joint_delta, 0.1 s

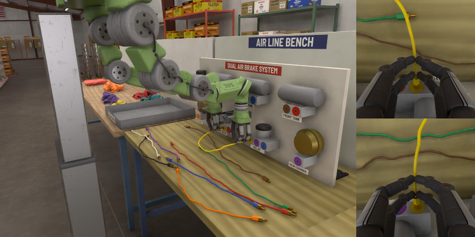R joints -17 29 26 33 34 -107 -32, 596 -37 892, 0 0 -100, 11 99 0, 0, tips 18 -8 145, 18 6 144, -18 7 145, -18 -8 145. L joints -3 12 45 33 33 -104 -57, 596 171 893, 7 -1 -100, 5 100 0, 0, tips 18 7 148, 18 -8 148, -18 -7 148, -18 10 149. Torso joints 813. Base. Camera -170 -977 1360, 41 86 -28, 90 -44 -4

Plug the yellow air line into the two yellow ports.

R497461532526506486512500t500514493i500482491m500479489r500521489 L499465525523503496503500t500479489i500529483m500530482r500470483 B501500500
